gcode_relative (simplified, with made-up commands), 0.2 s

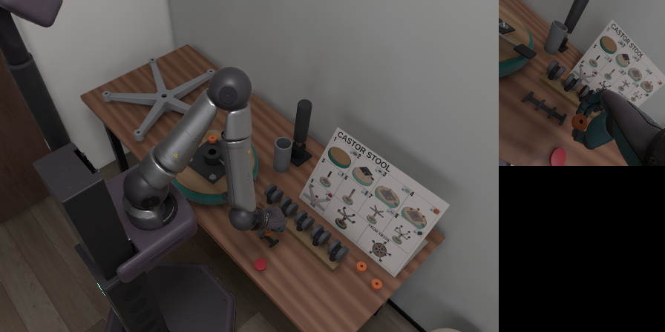R 329 -192 133, -1 -1 -100, 100 0 -1, 25, tips 15 26 124, 24 66 125, 6 65 125, -10 43 56, -22 42 51. Base. Camera -192 -673 1307, 43 47 -77, 74 -67 1

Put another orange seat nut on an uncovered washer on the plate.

G91 G1 X1.9 Y49.8 Z11.4 A0.1 B-0.1 C22.3 S9.7
